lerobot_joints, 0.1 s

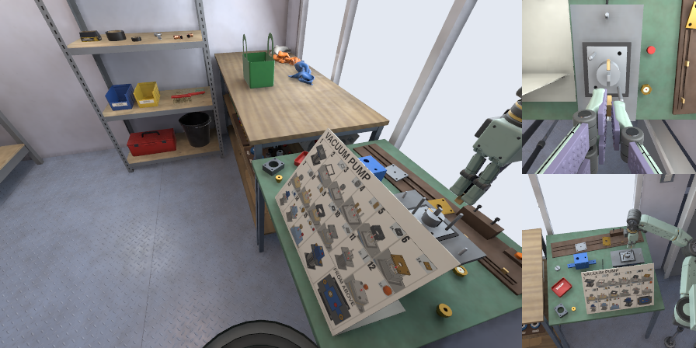R joints 100 109 -71 87 -71 109 159, 532 -409 277, 0 0 -100, 25 -97 0, 4. Torso joints 609. Base. Head 0 42. Camera 239 0 585, 74 0 -67, 0 -100 0
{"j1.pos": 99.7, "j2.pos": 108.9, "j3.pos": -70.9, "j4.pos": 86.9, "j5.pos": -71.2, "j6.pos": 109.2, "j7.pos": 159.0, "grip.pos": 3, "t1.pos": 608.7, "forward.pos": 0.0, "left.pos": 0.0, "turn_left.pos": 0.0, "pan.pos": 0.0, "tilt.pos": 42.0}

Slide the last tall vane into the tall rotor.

{"j1.pos": 100.5, "j2.pos": 109.3, "j3.pos": -73.1, "j4.pos": 88.3, "j5.pos": -70.5, "j6.pos": 106.7, "j7.pos": 158.9, "grip.pos": 0, "t1.pos": 609.9, "forward.pos": 0.0, "left.pos": 0.0, "turn_left.pos": 0.0, "pan.pos": 0.0, "tilt.pos": 42.0}
